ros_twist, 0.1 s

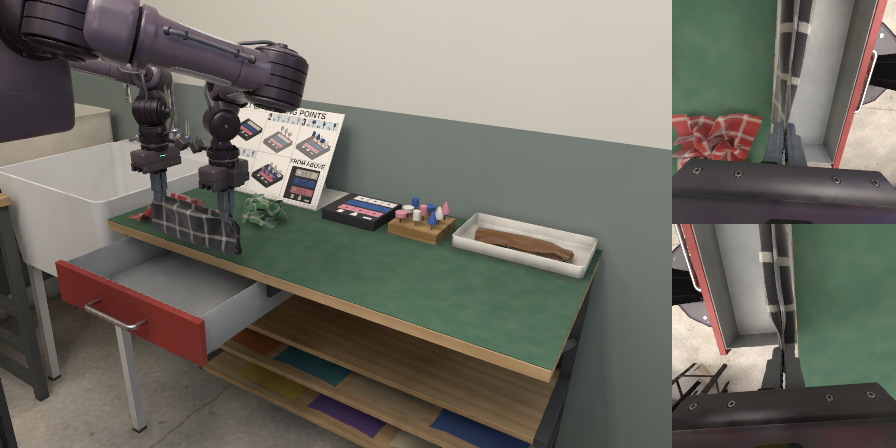R 444 -106 952, 0 0 -100, 100 4 0, 3. L 437 113 951, 0 0 -100, -100 -4 0, 3. Base. Camera -354 -947 1404, 76 52 -38, 57 -82 2

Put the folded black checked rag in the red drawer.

right_twist: {linear: {x: 0.000, y: 0.000, z: 0.000}, angular: {x: 0.00, y: 0.00, z: 0.00}}
right_gripper: {position: 0.000}
left_twist: {linear: {x: 0.000, y: 0.000, z: 0.000}, angular: {x: 0.00, y: 0.00, z: 0.00}}
left_gripper: {position: 0.004}
cmd_vel: {linear: {x: -0.070, y: 0.139}, angular: {z: 0.01}}
